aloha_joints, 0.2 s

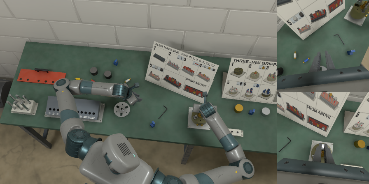R joints 54 42 -58 113 -128 84 38, 648 -198 114, 40 15 -91, 35 -94 -1, 11. L joints 54 49 -65 132 -127 85 45, 533 173 120, 36 -21 -91, -50 -86 0, 19. Torso joints 828. Base. Camera -92 -252 1846, 35 23 -91, 46 -89 -5
[0.941, 0.850, -1.135, 2.305, -2.225, 1.479, 0.779, 0.15, 0.939, 0.739, -1.016, 1.964, -2.235, 1.472, 0.668, 0.09, 0.828, 0.000, 0.000, 0.000]

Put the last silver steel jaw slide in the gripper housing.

[0.941, 0.850, -1.135, 2.305, -2.225, 1.478, 0.779, 0.15, 0.938, 0.734, -1.020, 1.956, -2.240, 1.478, 0.673, 0.00, 0.828, 0.000, 0.000, 0.000]
